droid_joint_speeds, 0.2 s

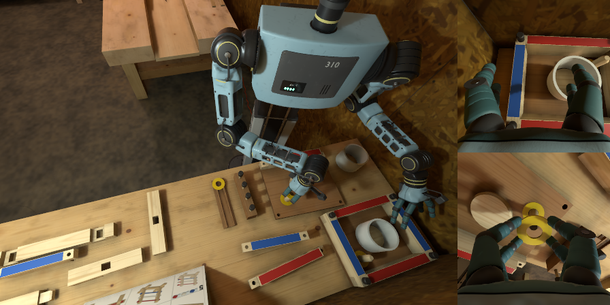R joints 20 0 -63 94 18 -103 104, 310 62 111, 0 -1 -100, 78 -63 0, 36, tips 19 -25 131, 19 28 131, -19 28 131, -19 -26 131. L joints -31 10 32 120 22 -51 92, 379 481 154, 65 28 -71, 39 -92 0, 112, tips 19 66 131, 19 -66 131, -19 -66 131, -19 66 131. Torso joints 837. Base. Camera 615 -203 906, -50 -1 -86, -8 100 4

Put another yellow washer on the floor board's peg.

[-0.04, 0.01, -0.06, -0.10, -0.05, 0.16, -0.03, 0.80, 0.000, 0.000, 0.000, 0.000, 0.000, 0.000, 0.000, 0.000, 0.000, 0.000, 0.000, 0.000, 0.00, 0.00, 0.00, 0.00, 0.00, 0.00, 0.00, 0.00, 0.000, 0.000, 0.000, 0.000, 0.000, 0.000, 0.000, 0.000, 0.000, 0.000, 0.000, 0.000, 0.000, 0.000, 0.000, 0.00]
